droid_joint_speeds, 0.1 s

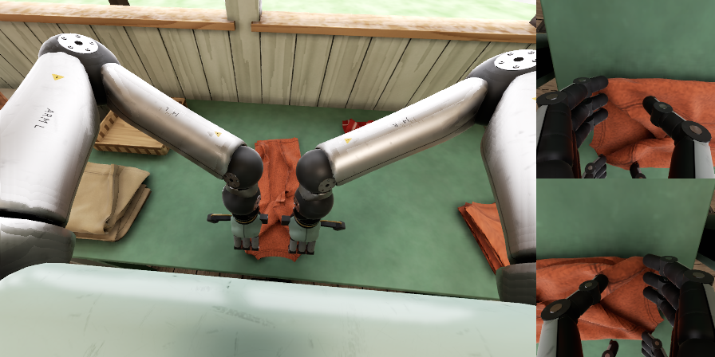R joints 95 17 -116 131 -68 -12 19, 314 -70 48, -1 0 -100, -100 -2 1, 42, tips 0 -30 145, 23 29 147, 0 29 147, -23 29 147. L joints 95 17 -117 131 -68 -13 21, 314 75 46, 0 1 -100, 100 2 0, 42, tips 0 30 144, 23 -29 146, 0 -29 146, -23 -29 147. Torso joints 738. Base. Head 5 57. Camera 124 6 650, 54 4 -84, 8 -100 0

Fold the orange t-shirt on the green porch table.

[-0.03, -0.03, -0.01, -0.02, 0.00, -0.03, 0.01, 0.67, 0.000, 0.000, 0.000, 0.000, 0.000, 0.000, 0.000, 0.000, 0.000, 0.000, 0.000, 0.000, 0.00, 0.00, 0.00, 0.00, 0.00, 0.00, 0.00, 0.67, 0.000, 0.000, 0.000, 0.000, 0.000, 0.000, 0.000, 0.000, 0.000, 0.000, 0.000, 0.000, 0.000, 0.000, 0.000, 0.00, 0.00, 0.00]
